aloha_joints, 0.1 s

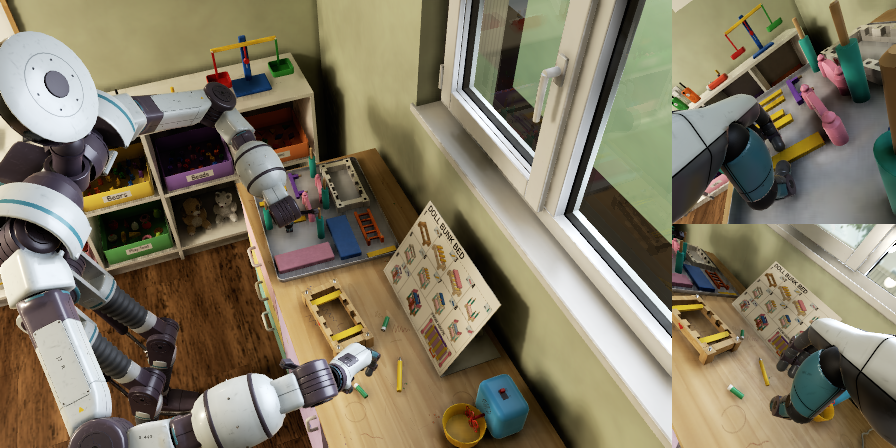R joints 62 52 -39 89 87 -57 -35, 779 -301 208, 11 14 -98, 61 77 18, 40, tips 22 27 153, 34 88 154, 9 88 154. L joints 69 57 -86 106 47 -113 166, 496 428 7, -6 16 -99, 35 -92 -17, 6, tips 24 -38 133, 27 -75 136, 9 -54 88. Torso joints 496. Base. Camera 843 -1106 1564, -8 70 -71, 100 6 -5
[1.208, 0.987, -1.499, 1.854, 0.816, -1.977, 2.893, 0.05, 0.024, -0.038, 0.133, 0.027, -0.075, 0.136, 0.009, -0.054, 0.088, 1.080, 0.900, -0.677, 1.552, 1.520, -0.995, -0.614, 0.34, 0.022, 0.027, 0.153, 0.034, 0.088, 0.154, 0.009, 0.088, 0.154, 0.496, 0.000, 0.000, 0.000]

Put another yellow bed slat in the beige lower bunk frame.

[1.254, 1.009, -1.510, 1.906, 0.845, -2.011, 2.892, 0.00, 0.025, -0.044, 0.131, 0.028, -0.068, 0.132, 0.009, -0.054, 0.084, 1.078, 0.899, -0.678, 1.551, 1.521, -0.994, -0.616, 0.34, 0.021, 0.027, 0.153, 0.034, 0.088, 0.154, 0.009, 0.088, 0.154, 0.497, 0.000, 0.000, 0.000]
